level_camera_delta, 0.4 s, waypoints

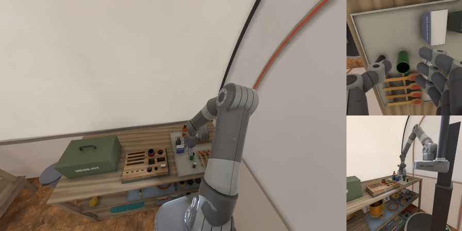R 130 816 537, 0 100 1, 1 -1 100, 47, tips 0 -36 176, 30 34 178, 0 34 178, -30 34 178. Base. Camera 960, 0 64 76, 100 0 0

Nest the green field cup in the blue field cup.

R530521498500500500499t500500500i500500500m500500500r500501500 B500500501
